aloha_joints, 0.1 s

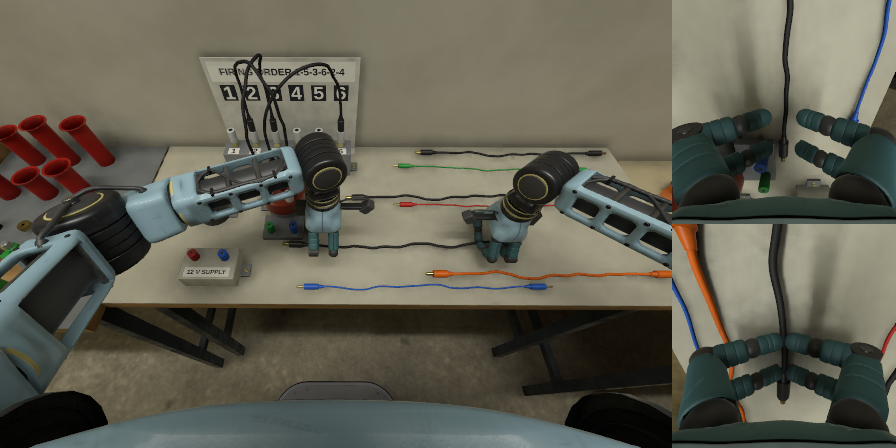R joints 51 68 -70 104 72 -78 35, 433 -329 7, 0 0 -100, 100 1 0, 1, tips 19 -8 109, 19 9 109, -19 9 109, -19 -9 109. L joints 63 20 -79 94 64 -93 70, 435 22 38, 0 0 -100, -100 1 0, 21, tips 19 18 109, 19 -19 109, -19 -19 109, -19 19 109. Torso joints 735. Base. Head 0 57. Camera 124 -2 572, 54 0 -84, 0 -100 0
[1.093, 0.346, -1.373, 1.643, 1.125, -1.621, 1.229, 0.19, 0.019, 0.018, 0.109, 0.019, -0.019, 0.109, -0.019, -0.019, 0.109, -0.019, 0.019, 0.109, 0.890, 1.182, -1.214, 1.823, 1.259, -1.365, 0.614, 0.01, 0.019, -0.008, 0.109, 0.019, 0.009, 0.109, -0.019, 0.009, 0.109, -0.019, -0.009, 0.109, 0.735, 0.000, 0.000, 0.000, 0.002, 0.993]

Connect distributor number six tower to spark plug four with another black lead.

[1.092, 0.346, -1.373, 1.642, 1.125, -1.621, 1.229, 0.19, 0.019, 0.019, 0.109, 0.019, -0.018, 0.109, -0.019, -0.018, 0.109, -0.019, 0.019, 0.109, 0.881, 1.219, -1.205, 1.797, 1.280, -1.348, 0.555, 0.00, 0.019, 0.000, 0.102, 0.019, -0.003, 0.099, -0.019, -0.003, 0.100, -0.019, 0.003, 0.100, 0.735, 0.000, 0.000, 0.000, -0.001, 0.993]
